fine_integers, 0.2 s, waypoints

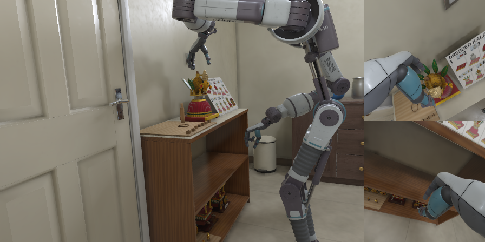R 359 -262 621, 11 16 -98, 98 -15 8, 15, tips 21 33 153, 23 82 155, 9 54 93. L 634 -103 1183, -18 0 -98, -98 7 18, 96, tips 21 0 153, 30 -116 155, 6 -116 155. Base. Camera -133 1552 1119, 48 -86 -16, -87 -48 -6
35854,-26169,62147,-23307,-20102,-2885,1489,2131,3316,15341,2280,8240,15490,895,5449,9253,63354,-10340,118254,20491,-21918,-1888,9567,2131,8,15326,2996,-11613,15477,556,-11585,15457,0,0,0

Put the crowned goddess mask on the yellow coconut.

35829,-26172,62144,-23305,-20100,-2881,1515,2167,3371,15265,2256,8242,15422,891,5440,9254,63354,-10339,122154,20489,-21924,-1900,11348,2131,1008,15326,2996,-12513,15477,556,-12685,15457,-6,-4,0
